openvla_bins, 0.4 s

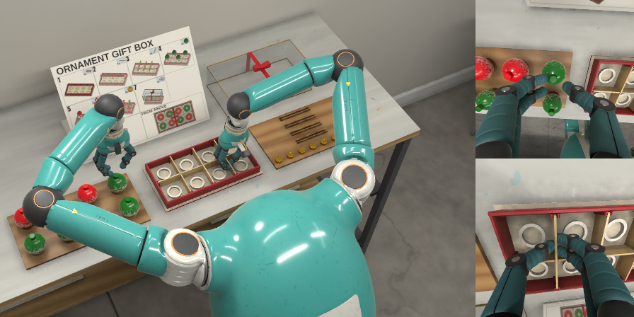R -25 12 1912, -14 65 75, -86 29 -41, 0, tips 0 -6 145, 12 8 146, -12 7 146. L -334 23 1785, -8 63 78, 88 -32 35, 23, tips 0 21 145, 12 -19 147, -12 -19 147. Base. Camera 1543, 5 -62 -79

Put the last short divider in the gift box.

128 128 128 128 128 128 0 128 110 138 128 142 135 128 143 136 127 136 136 128 128 128 45 128 128 128 128 128 128 128 128 128 128 128 128
